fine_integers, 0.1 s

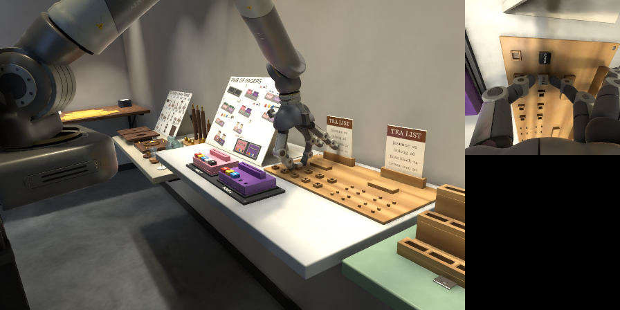R 671 -106 27, 12 -3 -99, 97 -19 12, 27, tips 0 -26 175, 30 122 160, 0 24 178, -30 125 157. Base. Camera -45 -681 327, 61 74 -29, 76 -65 -7
67066,-10555,2688,23457,19388,1141,2663,0,-2593,17539,3034,12154,15986,0,2399,17793,-3034,12472,15697,0,0,0

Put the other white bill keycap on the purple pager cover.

67065,-10570,2692,23455,19382,1145,1898,0,-2194,17539,3034,12426,15721,0,1899,17793,-3034,12483,15726,20,0,1
